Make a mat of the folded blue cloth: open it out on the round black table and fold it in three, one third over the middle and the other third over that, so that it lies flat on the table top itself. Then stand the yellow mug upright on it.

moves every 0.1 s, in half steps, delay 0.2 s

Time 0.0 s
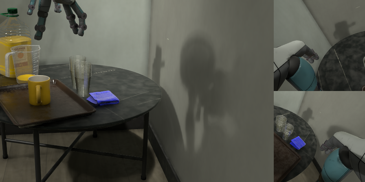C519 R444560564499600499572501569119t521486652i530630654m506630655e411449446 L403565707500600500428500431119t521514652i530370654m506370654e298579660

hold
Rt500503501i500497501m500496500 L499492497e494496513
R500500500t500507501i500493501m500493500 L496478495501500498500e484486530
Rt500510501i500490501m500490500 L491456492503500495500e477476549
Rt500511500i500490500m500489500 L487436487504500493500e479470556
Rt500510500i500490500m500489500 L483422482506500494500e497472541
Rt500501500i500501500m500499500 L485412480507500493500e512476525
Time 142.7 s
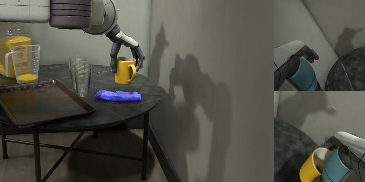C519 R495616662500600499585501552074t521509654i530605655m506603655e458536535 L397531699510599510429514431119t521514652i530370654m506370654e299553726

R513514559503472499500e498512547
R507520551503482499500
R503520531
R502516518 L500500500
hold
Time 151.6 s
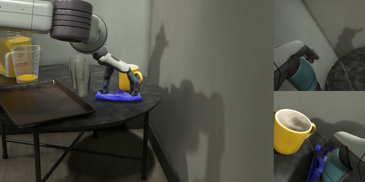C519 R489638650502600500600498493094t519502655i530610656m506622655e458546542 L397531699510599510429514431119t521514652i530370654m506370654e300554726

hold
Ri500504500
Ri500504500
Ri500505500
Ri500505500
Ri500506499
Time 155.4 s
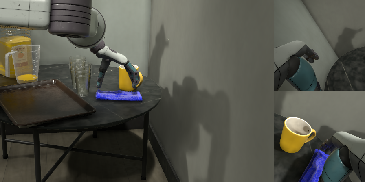C519 R486629648504600500599496515119t517485651i530633652m506630655e458541534 L397531699510599509429514431119t521514652i530370654m506370654e299554726

hold
hold
hold
R501506496499506502500
R502514489501514503500e501500510
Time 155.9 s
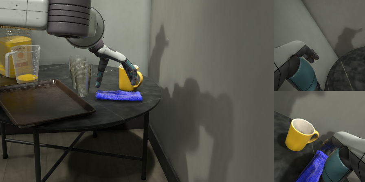C519 R485628648506600501597494525119t517485651i530633652m506630655e458540529 L397531699510599510429514431119t521514652i530370654m506370654e300554726

R503522485501522503500
R503528481499526504500
R501530484499522504500
R502528489499516502500
R502526494
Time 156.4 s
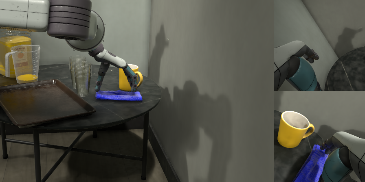C519 R485633644502600500600497509119t517485651i530633652m506630655e458542531 L397531699510599510429514431119t521514652i530370654m506370654e300554726

R501524498500502500500
R500518500
R500512500
R500506500
R500504500
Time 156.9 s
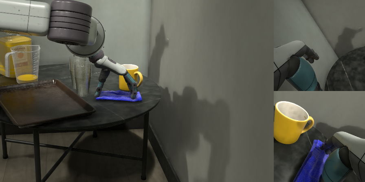C519 R485639643502600500600498503119t516485651i530633652m506630655e458546533 L397531699510599510429514431119t521514652i530370654m506370654e300554726

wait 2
R500496500e501490503
R500486500
R502470504500498500500
R504452508500494500500
R508434517499488502500e502468494
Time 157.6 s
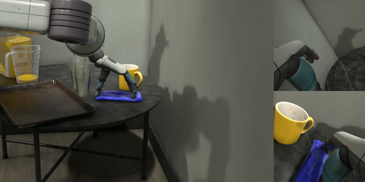C519 R485638643502600500600498503119t516485651i530633652m506630655e458545533 L397531699510599510429514431119t521514652i530370654m506370654e299553725

R511422527499480502500e501462498
R514420536499474502500e501464503
R517426543499470502500e501468503
R519446551502468501500e501480510
R519466554502466501500e500486522
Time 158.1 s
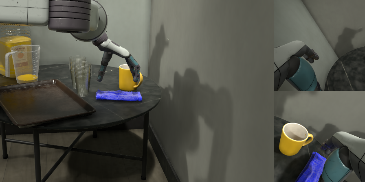C519 R488620649501600499598499518119t516485651i530633652m506630655e458537532 L397531699510599510429514431119t521514652i530370654m506370654e299553726

R521482555500466500500
R523488559501466498500
R523494559500466500500
R523494559502466501500e499500531
R522494553503468499500e499502533
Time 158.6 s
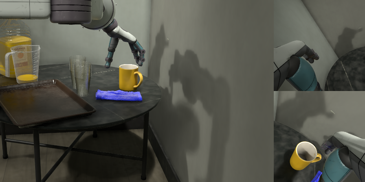C519 R493611664501600499588500548119t516485651i530633652m506630655e458533538 L397531699510599510429514431119t521514652i530370654m506370654e299553725

R520494549503470499500e498500532
R516496537501478498500e498504528
R508498524501486498500e499506516
R502502511e500506507
R502500504502498501500e499498502
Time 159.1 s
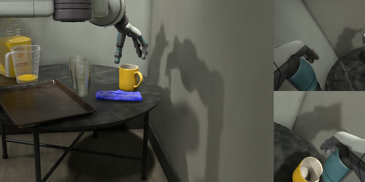C519 R499609678501600499571500571119t516485651i530633652m506630655e458533548 L397531699510599510429514431119t521514652i530370654m506370654e300554726

R500500500e500498500
Re501504498
hold
hold
R500508500t505508503i500492503m500499500
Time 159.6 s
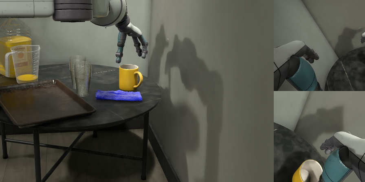C519 R499609679500600500568500573119t516485651i530633652m506630655e458534549 L397531699510599510429514431119t521514652i530370654m506370654e300554726

R500520500t505511503i500488503m500495500
R499538502i500490502m500492500
R498548503m500490500e499516509
R499552502t500503499i500498499m500495500
R500552500t500498500i500501500m500501500
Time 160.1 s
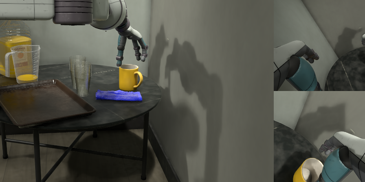C519 R499613679500600500568500573109t521495654i530622655m506625655e458536549 L397531699510599510429514431119t521514652i530370654m506370654e300554726

R500548500t500506501i500496501m500499500
R500542500t500501500i500498500
R500528500t500503500i500498500m500499500
R500518500t500512501i499492501m500495500e499502504
R500510500t501524501i499485501m500491500
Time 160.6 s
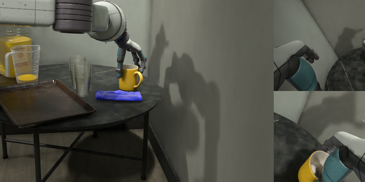C519 R499627680500600500568500573100t521499654i530618655m506620655e457543551 L397531699510599510429514431119t521514652i530370654m506370654e300554726

Rt501520501m500492500
Rt500489498i500508498m500503500
Rt500483497i501511498
Rt499481497i501511498
Rt500494499i500503500
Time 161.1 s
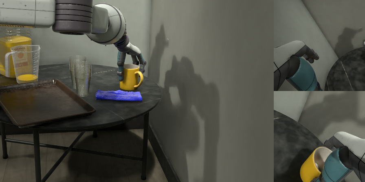C519 R499629680500600500568500573081t522510655i529610656m506613655e457543552 L397531699510599510429514431119t521514652i530370654m506370654e300554726

Rt500506501i500494501m500496500
Rt500512501i500490501m500492500
Rt500513500i500488500m500489500
Rt500511500i500490500m500490500
Rt500504500i500497500m500495500
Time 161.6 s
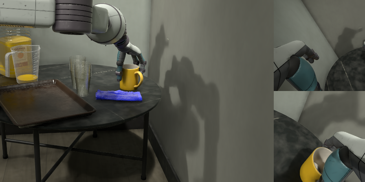C519 R499629680500600500568500573093t521501653i530614655m506614655e457543552 L397531699510599510429514431119t521514652i530370654m506370654e300554726

Rt500499500i500502500m500496500
Rt500509500i500494500
Rt501521499i500486499m500494499
Rt502530497i499481499m500491498
Rt502527497
Rm500490499
Rt501523498i500484499m500491499
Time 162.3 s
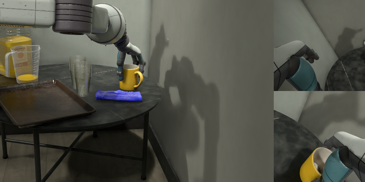C519 R499629680500600500568500573074t521511653i530606655m506604654e457543552 L397531699510599510429514431119t521514652i530370654m506370654e300554726

Rt501521498i500485499m500492499
Rt501519499i500487499
Rt501517499m501493499
Rt501516499i500488500
Ri499489500m501494499
Rt501515499m500494499
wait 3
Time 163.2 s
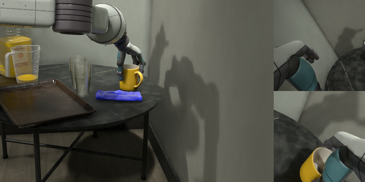C519 R499629680500600500568500573075t521511653i530606655m506604654e457543552 L397531699510599510429514431119t521514652i530370654m506370654e300554726

hold
R500496500
R498488499
R499474497500498500500
R501456491500494500500
R499442480500488500500
R494438469500480500500e504470455
R489448456498472499500e504474445
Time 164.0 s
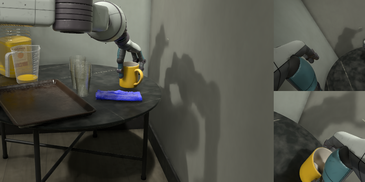C519 R499625679500600500567500574075t521510653i530606655m506604654e458541550 L397531699510599509429513431119t521514652i530370654m506370654e300554726

R484466446498464499500e503488435
R478482439499458502500e500498428
R476492436501454503500e497504426
R474494434501452503500e495508432
R474498434499454502500e494512438
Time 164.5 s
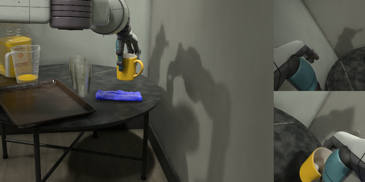C519 R495614666501600499543500590075t521510653i530606655m506604654e458537534 L397531699510599509429514431119t521514652i530370654m506370654e300554726

R479508442499464502500e495516451
R486518449499476502500e493516457
R492522458499486502500e496514471
R496518473e496508481
R499514487
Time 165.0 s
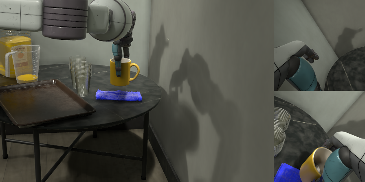C519 R489615650501600500508500600075t521510653i530606655m505604654e457540518 L397531699510599509429513431119t521514652i530370654m506370654e300554726

R499506494
Rt500515499
R500496500
hold
hold
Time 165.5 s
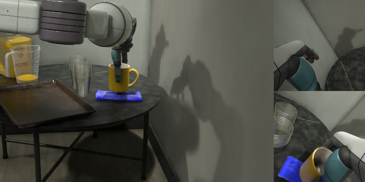C519 R489619646500600500506500600075t521510653i530606655m505604654e456541514 L397531699510599510429514431119t521514652i530370654m506370654e299554725

hold
R500496500
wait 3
R500504500
R500514500
R499524497
R499528497
R500526500
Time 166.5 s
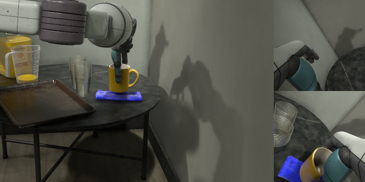C519 R489620646500600500506500600075t521510653i530606655m505604654e456542515 L397531699510599510429514431119t521514652i530370654m506370654e299553726

R499518502
R500510500
R498508499
Ri500491500m501495500
hold
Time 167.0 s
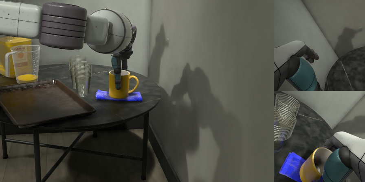C519 R489626646500600500506500600075t521510653i530606655m506604654e456545515 L397531699510599510429514431119t521514652i530370654m506370654e299553725

R500504500
hold
R500506500t500511500i500493500m500496500
R500502500t500504500i500498500m500499500
R500500500t500499500i500501500m500501500
R500500500
Ri500501500m500501500e502492504
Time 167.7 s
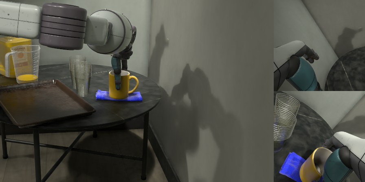C519 R489626646500600500506500600076t521509653i530606655m506604655e456545515 L397531699510599510429514431119t521514652i530370654m506370654e299554725

Rt500499500i500501500m500501500
Rt500497500i500503500m500503500
Rt500493500i500507500m500508500
Rt501491500i500509500m500510500
Rt501491500i500511500m500511500
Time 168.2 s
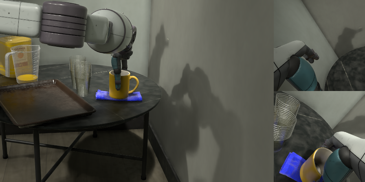C519 R489626646500600500506500600082t521506653i530609655m506607655e457544516 L397531699510599510429514431119t521514652i530370654m506370654e300554726

R500498500t500491500i500510500m500511500
R500492500t500494500
R500482500i499501499
R498466499i499499500
R498454499
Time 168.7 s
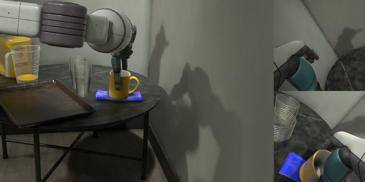C519 R489625646500600500506500600111t521493653i530624655m506623655e457544516 L397531699510599510429514431119t521514652i530370654m506370654e300554726

R500446500
R501442498e498476492
R502440489e497474483
R503438478e496476478
R505440460e491480460
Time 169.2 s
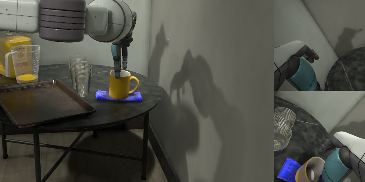C519 R489612646500600500506500600111t521492653i529623655m506624655e456540514 L397531699510599509429514431119t521514652i530370654m506370654e300554726

R508438445e487482448
R509440436e485486444
R509444436e484484448
R506460451
R504474469
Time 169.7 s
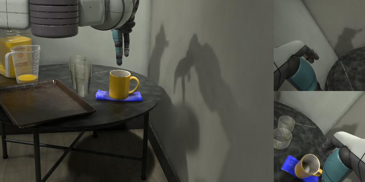C519 R491595632501600500506500600111t521492653i529623655m506624655e454534502 L397531699510599509429514431119t521514652i530370654m506370654e300554726

R503490485
hold
R500500500
hold
hold
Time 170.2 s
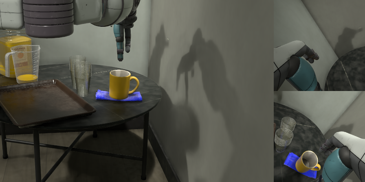C519 R492590626500600500506500600111t521492653i529623655m506624655e451533495 L397531699510599510429514431119t521514652i530370654m506370654e300554725

hold
R500500500
hold
hold
hold
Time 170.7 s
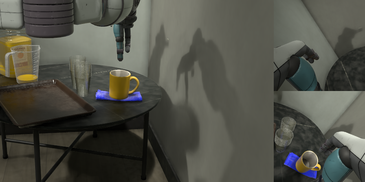C519 R492590626500600500506500600111t521492653i529623655m506624655e452533496 L397531699510599510429514431119t521514652i530370654m506370654e300554725

hold
hold
hold
hold
hold
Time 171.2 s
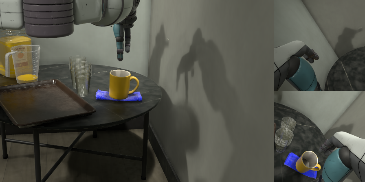C519 R492590626500600500506500600111t521492653i529623655m506624655e452533496 L397531699510599510429514431119t521514652i530370654m506370654e300554726

done
